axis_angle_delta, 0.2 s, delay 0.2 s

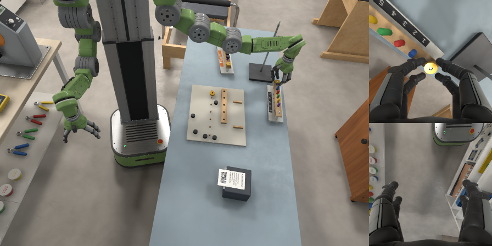R 423 -263 62, 0 0 -100, 0 100 0, 126, tips 18 -74 147, 18 74 147, -18 74 147, -18 -74 147. L 232 796 85, 0 0 -100, -93 -36 0, 19, tips 18 18 147, 18 -18 147, -18 -18 147, -18 18 146. Base. Camera 1169 34 1143, -56 15 -82, 18 98 5

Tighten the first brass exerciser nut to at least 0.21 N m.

right position: 0.0 0.0 0.0; index: 0.0 0.0 0.0; middle: 0.0 0.0 0.0; ring: 0.0 0.0 0.0
left position: 0.0 0.0 0.0; rotation: 0.00 0.00 1.00 51.1; gripper: 1.6; thumb: 0.0 -0.3 0.0; index: 0.0 0.3 0.0; middle: 0.0 0.3 0.0; ring: 0.0 -0.2 0.0
base: 0.0 0.0 0.0
